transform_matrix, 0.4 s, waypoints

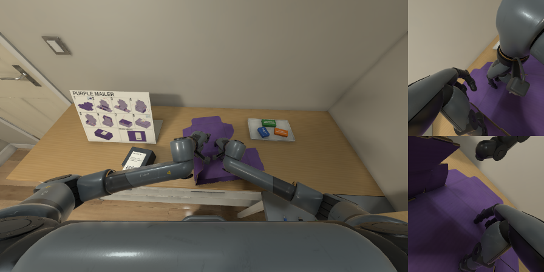R 497 -89 18, -1 1 -100, 97 24 -1, 53, tips 20 0 124, 28 95 125, 6 43 75, -13 40 67. L 456 11 137, 11 -4 -99, -92 38 -11, 28, tips 17 -15 108, 27 -77 109, 6 -44 75, -13 -40 67. Base. Head 0 55. Camera 121 1 710, 57 0 -82, 0 -100 0
right matrix: -0.235 0.972 -0.011 0.497 0.972 0.235 0.008 -0.089 0.011 -0.009 -1.000 0.018; gripper: 0.053; thumb: 0.020 0.000 0.124; index: 0.028 0.095 0.125; middle: 0.006 0.043 0.075; ring: -0.013 0.040 0.067
left matrix: -0.378 -0.920 0.106 0.456 -0.926 0.376 -0.040 0.011 -0.003 -0.113 -0.994 0.137; gripper: 0.028; thumb: 0.017 -0.015 0.108; index: 0.027 -0.077 0.109; middle: 0.006 -0.044 0.075; ring: -0.013 -0.040 0.067
base: 0.000 0.000 0.000
head: 0.002 0.959

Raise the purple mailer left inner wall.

right matrix: -0.339 0.940 0.018 0.532 0.941 0.339 0.012 -0.148 0.005 0.021 -1.000 0.050; gripper: 0.029; thumb: 0.018 0.016 0.111; index: 0.027 0.078 0.113
left matrix: -0.377 -0.914 0.146 0.383 -0.926 0.374 -0.047 0.012 -0.012 -0.153 -0.988 0.129; gripper: 0.029; thumb: 0.017 -0.015 0.107; middle: 0.006 -0.043 0.075
